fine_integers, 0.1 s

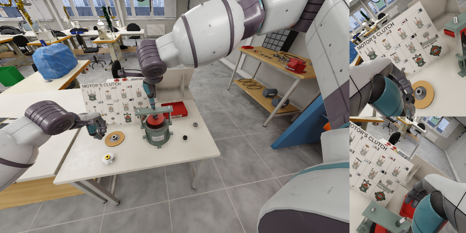R 700 -172 289, 0 0 -100, 95 -31 0, 66, tips 21 14 153, 33 101 154, 9 101 154. L 726 114 159, 0 0 -100, -95 31 0, 20, tips 22 -37 153, 33 -77 154, 9 -78 155. Camera 212 -38 631, 65 -35 -68, -47 -88 0
70024,-17157,28864,-25417,-18393,3,6643,2080,1441,15344,3323,10128,15443,894,10121,15430,72631,11402,15903,-18461,25417,-61,1997,2172,-3726,15280,3333,-7701,15420,907,-7826,15468

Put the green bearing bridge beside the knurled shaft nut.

69931,-17337,26364,-25408,-18371,-44,6653,2089,1374,15312,3325,10087,15394,888,10129,15415,72644,15237,12403,-18480,25401,-66,544,2320,-5266,14854,3232,-7034,15222,815,-7005,15178
